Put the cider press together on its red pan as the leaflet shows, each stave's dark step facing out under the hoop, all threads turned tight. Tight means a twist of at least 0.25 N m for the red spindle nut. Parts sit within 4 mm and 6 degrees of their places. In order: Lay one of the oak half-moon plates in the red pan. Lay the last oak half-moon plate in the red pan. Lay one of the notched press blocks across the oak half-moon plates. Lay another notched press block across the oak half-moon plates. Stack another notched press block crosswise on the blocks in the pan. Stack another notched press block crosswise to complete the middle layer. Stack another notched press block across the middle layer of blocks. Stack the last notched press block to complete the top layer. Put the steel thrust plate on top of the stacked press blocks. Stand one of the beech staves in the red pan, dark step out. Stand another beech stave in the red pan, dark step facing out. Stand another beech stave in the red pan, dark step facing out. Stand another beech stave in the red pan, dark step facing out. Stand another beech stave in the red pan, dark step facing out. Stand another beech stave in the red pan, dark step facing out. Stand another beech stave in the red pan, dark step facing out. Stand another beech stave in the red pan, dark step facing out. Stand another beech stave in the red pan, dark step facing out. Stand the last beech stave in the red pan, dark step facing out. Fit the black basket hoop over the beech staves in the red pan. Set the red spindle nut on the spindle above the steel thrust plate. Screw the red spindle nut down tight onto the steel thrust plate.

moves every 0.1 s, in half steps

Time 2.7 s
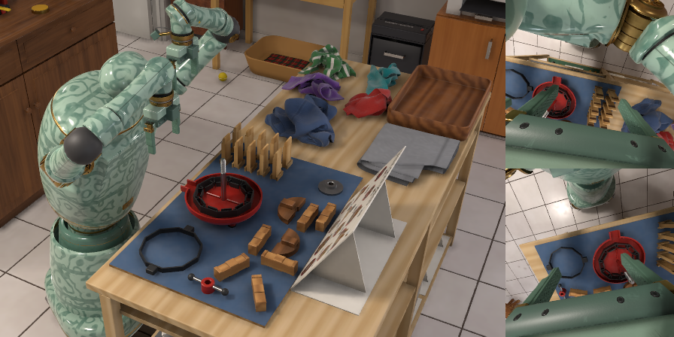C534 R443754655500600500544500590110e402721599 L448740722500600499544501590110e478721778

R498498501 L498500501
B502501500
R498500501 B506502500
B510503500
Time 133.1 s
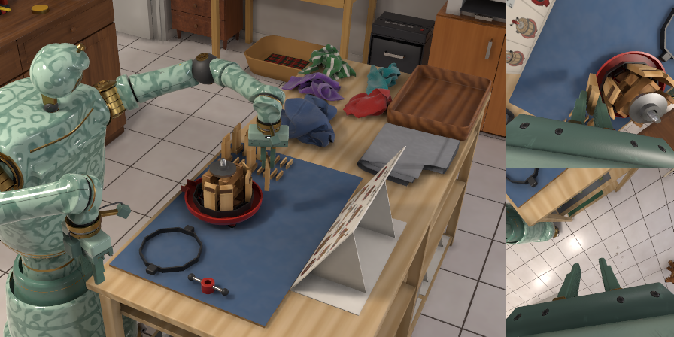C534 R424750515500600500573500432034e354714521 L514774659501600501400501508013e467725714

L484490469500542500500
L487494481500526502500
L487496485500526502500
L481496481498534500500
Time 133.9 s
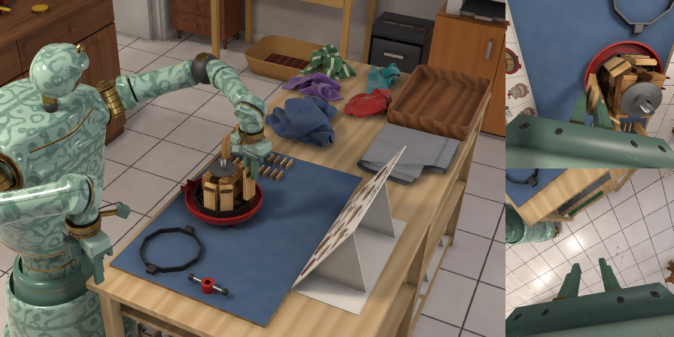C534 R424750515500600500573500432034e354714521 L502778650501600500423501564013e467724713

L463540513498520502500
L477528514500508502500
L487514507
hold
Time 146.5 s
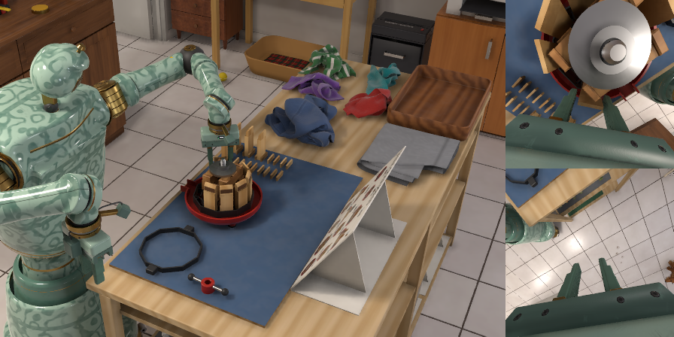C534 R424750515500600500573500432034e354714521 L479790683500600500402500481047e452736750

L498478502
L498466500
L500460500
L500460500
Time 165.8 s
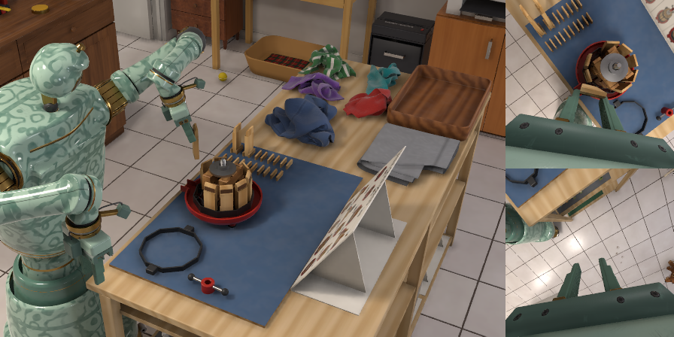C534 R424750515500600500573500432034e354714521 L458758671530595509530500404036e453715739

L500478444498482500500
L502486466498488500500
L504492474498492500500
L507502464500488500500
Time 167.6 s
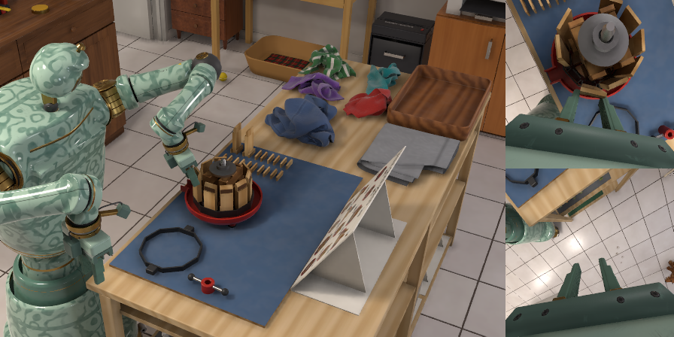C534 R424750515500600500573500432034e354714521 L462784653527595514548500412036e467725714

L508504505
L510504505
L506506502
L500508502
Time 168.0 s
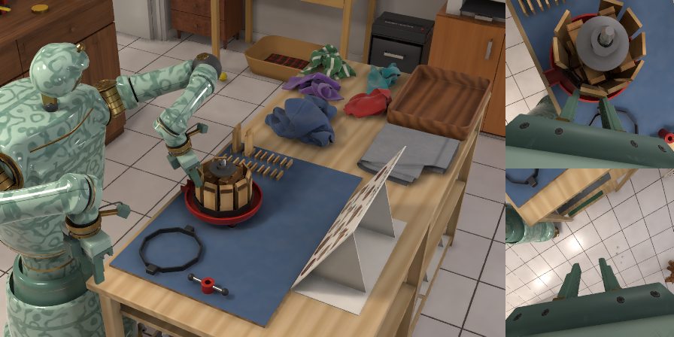C534 R424750515500600500573500432034e354714521 L463785654527595514549500413036e467726715

L498510500
L498510500
L500510500
L500510500
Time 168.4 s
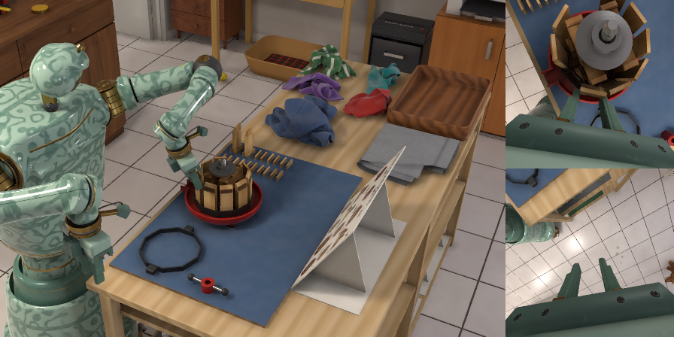C534 R424750515500600500573500432034e354714521 L463788654527595515549500413036e468727715

L500510500
L500512500
L498512500
L498512500
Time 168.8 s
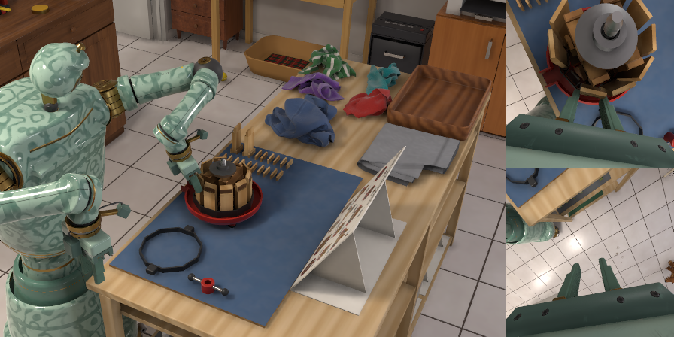C534 R424750515500600500573500432034e354714521 L463790654527595515549500413036e468729715

L500510500
L500506500
hold
hold
L500500500
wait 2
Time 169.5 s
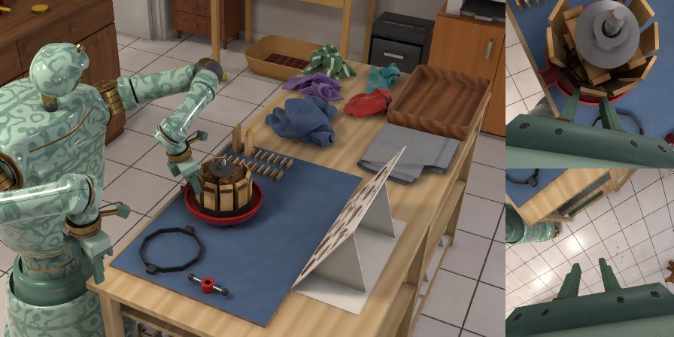C534 R424750515500600500573500432034e354714521 L463791654527595515549500413036e468729714

hold
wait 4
L500500500500500500510
L500500500500500500506
L498498500
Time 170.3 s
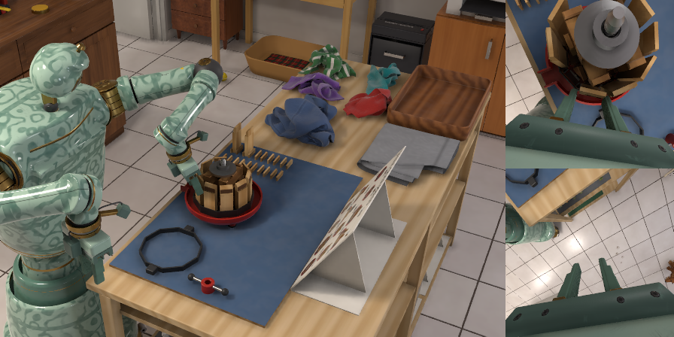C534 R424750515500600500573500432034e354714521 L463791654527595515549500413043e468729714

L498486502
L500472502
L500458500
L500452500
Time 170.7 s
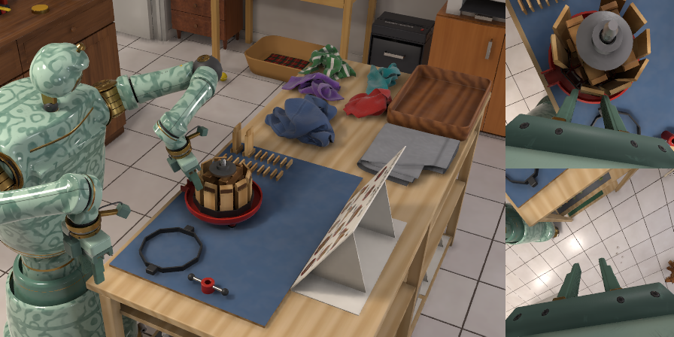C534 R424750515500600500573500432034e354714521 L463786654527595515549500413042e467726715

L500460500
L500472502
L505468514498496502500
L514458533496492506500
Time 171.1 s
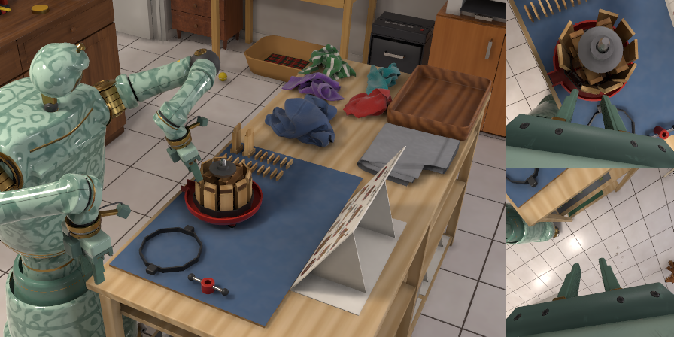C534 R424750515500600500573500432034e354714521 L464778655526595514549499413042e466722717

L522462560493488514500
L530472582491482517492
L530486580491482517500
L522496564493486514500
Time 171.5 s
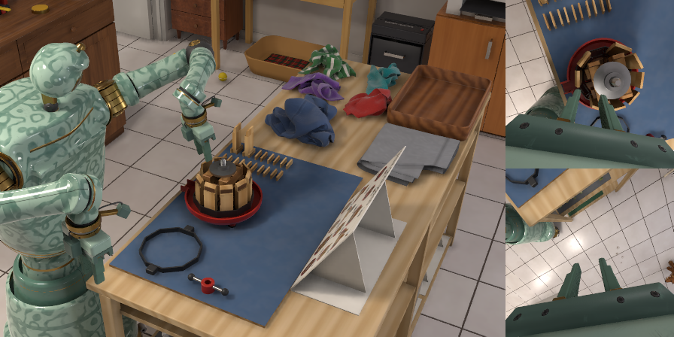C534 R424750515500600500573500432034e354714521 L469772670514599510559500419034e459725736

L513500541495492508500
L508500525498494504500
L514500533496492506500
L522500552493488508500
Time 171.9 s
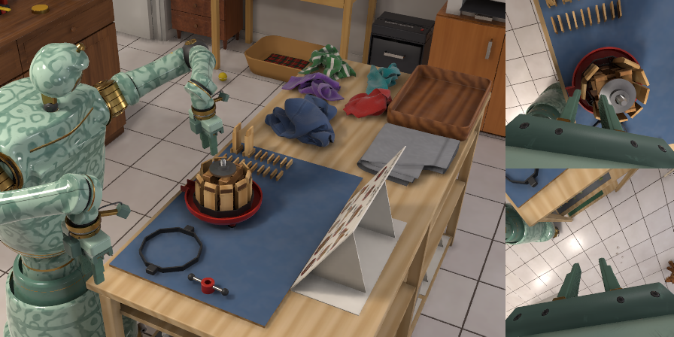C534 R424750515500600500573500432034e354714521 L472772677508599507563500423034e455728744

L530502580491484509500
L539504601489478511500
L544504611491476511500
L548502614493476508500
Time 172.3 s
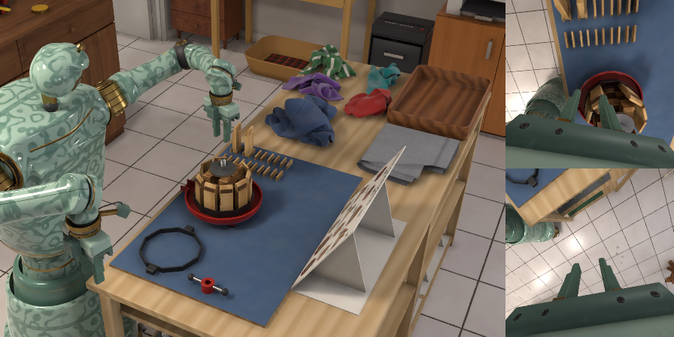C534 R424750515500600500573500432034e354714521 L481773697500600499574500433034e445735758

L543502601498478504500
L534502585500482500500
L524502556502488498500
L516500533502492498500
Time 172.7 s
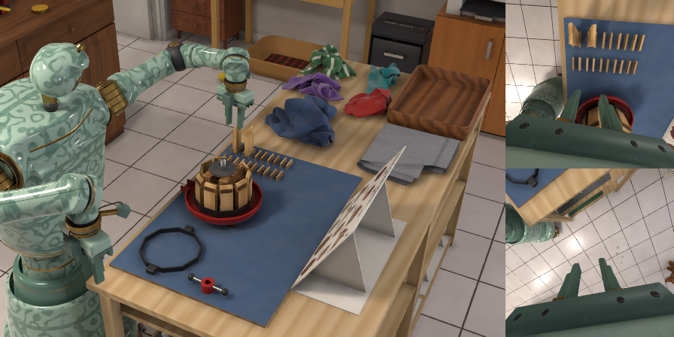C534 R424750515500600500573500432034e354714521 L488774715498600497582500443034e438740764

L512500529502494498500
L515502539502492498500
L526508560504488498500
L536516583504482498500
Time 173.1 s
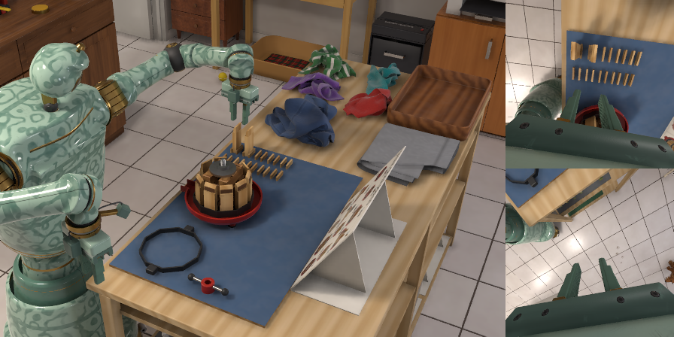C534 R424750515500600500573500432034e354714521 L492775724499600498586500448034e437741765

L534532581502484498500
L525544566502488498500
L515542541502492498500
L507530517502496498500
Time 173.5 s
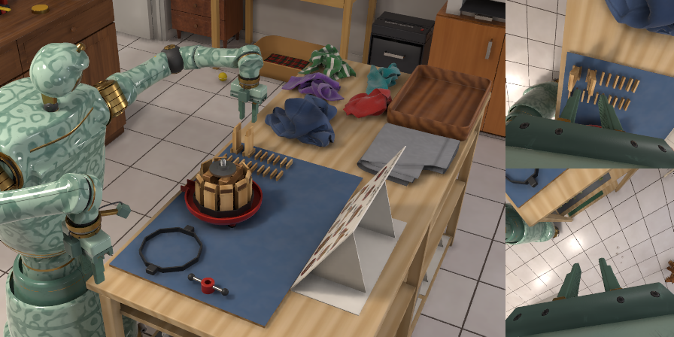C534 R424750515500600500573500432034e354714521 L498783738500600499590500457034e434744767

L502524502
L498522500
L498516500
hold
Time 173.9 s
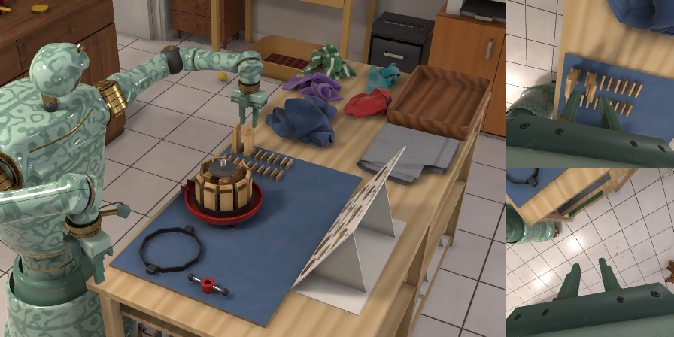C534 R424750515500600500573500432034e354714521 L499787738500600499591499458034e433744767

hold
hold
hold
L500510498
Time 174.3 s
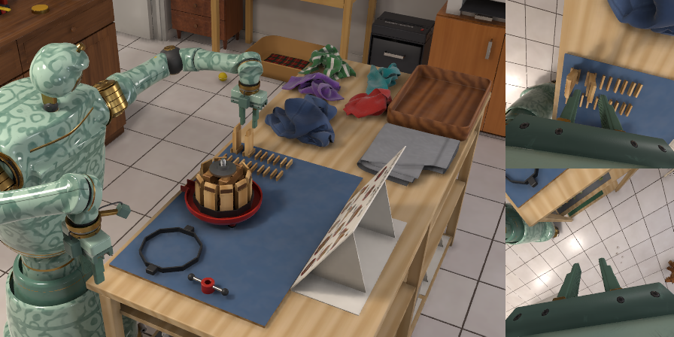C534 R424750515500600500573500432034e354714521 L499788738500600499591499458034e433744767

L502524496500502500500
L500538498
L498544500
L498540500
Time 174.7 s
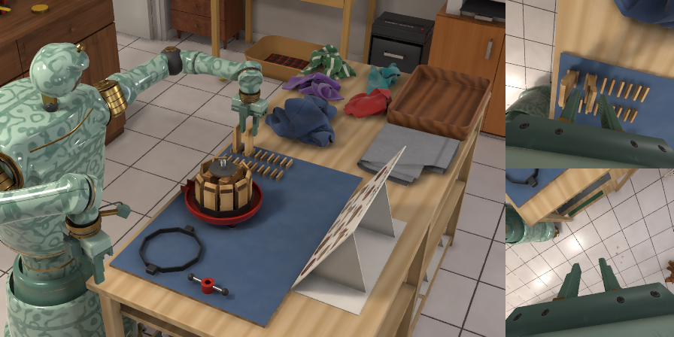C534 R424750515500600500573500432034e354714521 L499796737500600500590500457034e433745767

L500530500
L500518500
L498506500500500500466
hold
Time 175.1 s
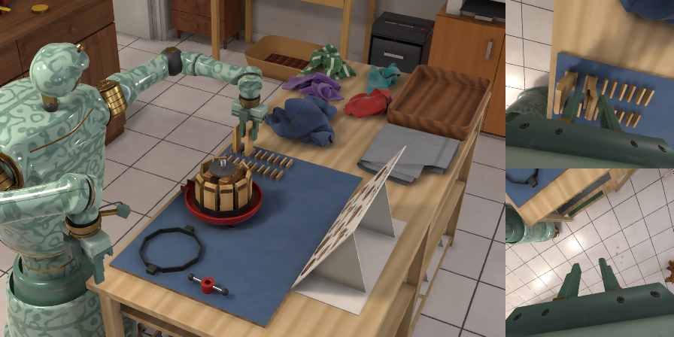C534 R424750515500600500573500432034e354714521 L499799737500600499590500457016e433746767

hold
L500498502
L500496502
L500484500
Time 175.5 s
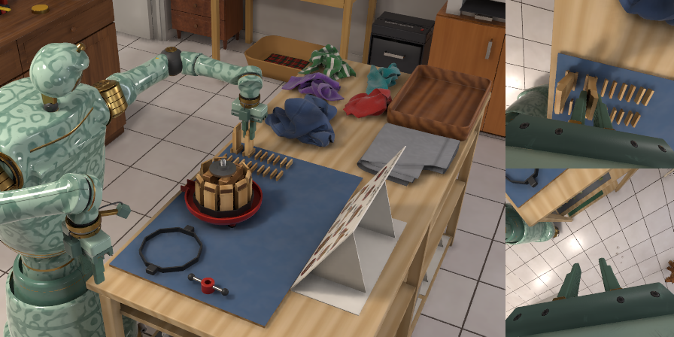C534 R424750515500600500573500432034e354714521 L499799738500600499590500457013e433746767

L500472500
L498472500
L498476498500502500500
L499470488500512500500
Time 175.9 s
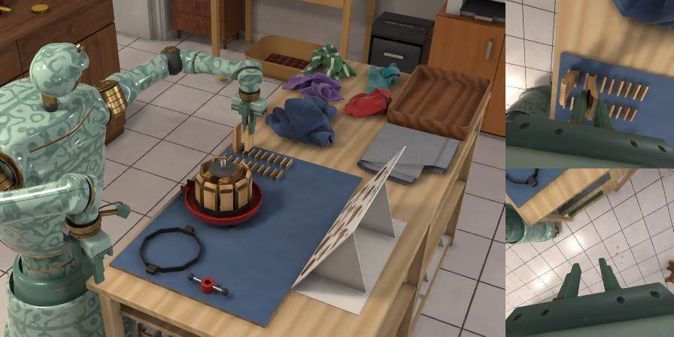C534 R424750515500600500573500432034e354714521 L499793737500600499589499455013e433745767

L498462474500526500500
L496462448500550502500
L493466425500572502500e529476480
Re498496502 L492470409500586500500e536470474
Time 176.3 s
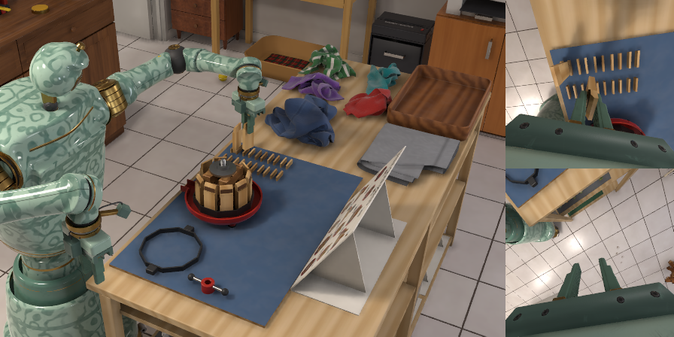C534 R424750515500600500573500432034e354713521 L498786727500600500569500428013e437742764

L491472403500592500500e540470469
L493472403500594500500e541470463
L493472401498596502500e539464457
L488474407498590502500
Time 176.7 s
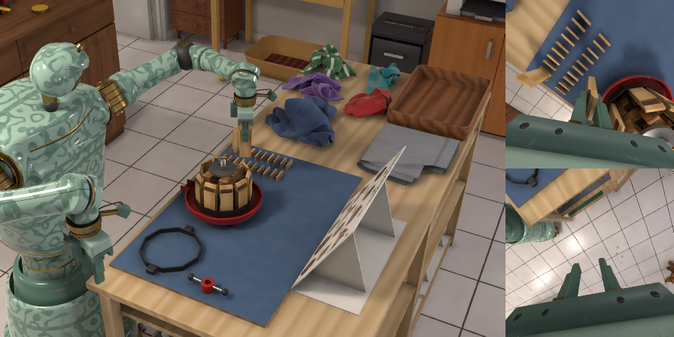C534 R424750515500600500573500432034e354713521 L496780704500600501498501400013e446735757

L488482409498580500500
L482500413498560500500
L478520420498540500500
L478526440498520500500
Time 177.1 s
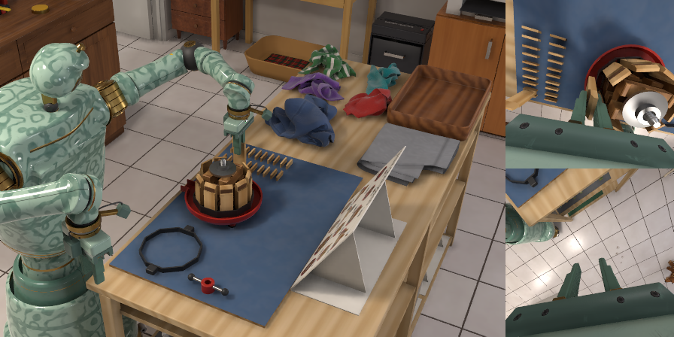C534 R424750515500600500573500432034e354713521 L492781686501600501458501409013e453731747

L483524461
L491514483498500500500
L496504496
hold
hold
